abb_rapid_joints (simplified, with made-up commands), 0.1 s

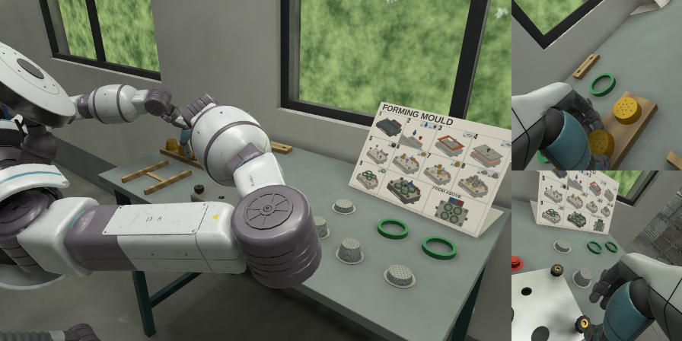R joints 144 60 -89 135 74 -111 112, 597 -256 1003, 1 1 -100, 72 -70 0, 35, tips 21 30 153, 34 86 154, 9 86 154. L joints 123 68 -82 116 69 -65 39, 739 286 900, 1 0 -100, -97 24 -1, 39, tips 21 -29 153, 34 -88 154, 9 -89 154. Torso joints 281. Base. Camera 37 -964 1511, 56 70 -44, 78 -63 -3
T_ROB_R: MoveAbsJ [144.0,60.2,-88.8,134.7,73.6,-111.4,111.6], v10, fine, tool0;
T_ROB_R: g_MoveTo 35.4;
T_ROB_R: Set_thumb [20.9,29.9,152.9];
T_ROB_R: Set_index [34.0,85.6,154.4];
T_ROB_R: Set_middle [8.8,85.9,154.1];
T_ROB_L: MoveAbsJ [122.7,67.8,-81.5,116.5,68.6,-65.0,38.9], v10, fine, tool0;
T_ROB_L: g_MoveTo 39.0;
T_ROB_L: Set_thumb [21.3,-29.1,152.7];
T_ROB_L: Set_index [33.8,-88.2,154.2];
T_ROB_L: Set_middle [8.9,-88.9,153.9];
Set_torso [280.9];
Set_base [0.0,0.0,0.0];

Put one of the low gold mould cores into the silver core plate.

T_ROB_R: g_MoveTo 35.1;
T_ROB_R: Set_thumb [21.1,30.0,153.0];
T_ROB_R: Set_index [34.1,85.9,154.3];
T_ROB_R: Set_middle [8.8,86.0,154.1];
T_ROB_L: MoveAbsJ [122.6,67.7,-81.5,116.4,68.7,-65.0,38.9], v10, fine, tool0;
T_ROB_L: g_MoveTo 24.3;
T_ROB_L: Set_thumb [24.5,-63.9,141.7];
T_ROB_L: Set_index [31.6,-69.4,149.3];
T_ROB_L: Set_middle [8.6,-70.8,147.9];
